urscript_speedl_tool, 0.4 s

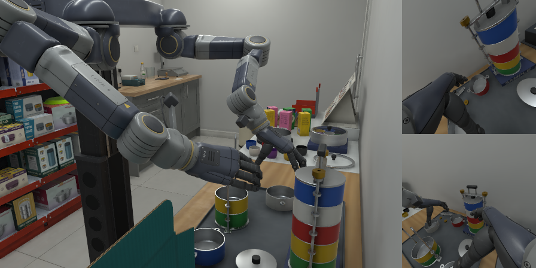R 50 288 657, 20 70 68, 98 -9 -20, 96, tips 15 -17 120, 21 112 122, 4 112 123, -12 112 118, -29 110 99. L 212 383 860, -1 100 -1, -93 0 37, 96, tips 15 18 120, 21 -113 121, 3 -112 122, -12 -112 119, -28 -110 99. Base. Camera 575, -1 29 96, 100 2 0

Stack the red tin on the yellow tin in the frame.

speedl(in_tool([0.000, 0.000, 0.000, 0.00, 0.00, 0.00]), a=5) # right
rq_move(0) # right
set_thumb([0.000, 0.000, 0.000]) # right
set_index([0.000, 0.000, 0.000]) # right
set_middle([0.000, 0.000, 0.000]) # right
set_ring([0.000, 0.000, 0.000]) # right
set_little([0.000, 0.000, 0.000]) # right
speedl(in_tool([0.004, -0.228, 0.103, -0.02, -0.04, 0.35]), a=5) # left
rq_move(0) # left
set_thumb([0.000, 0.000, 0.000]) # left
set_index([0.000, 0.000, 0.000]) # left
set_middle([0.000, 0.000, 0.000]) # left
set_ring([0.000, 0.000, 0.000]) # left
set_little([0.000, 0.000, 0.000]) # left
set_base([0.000, 0.000, 0.000])
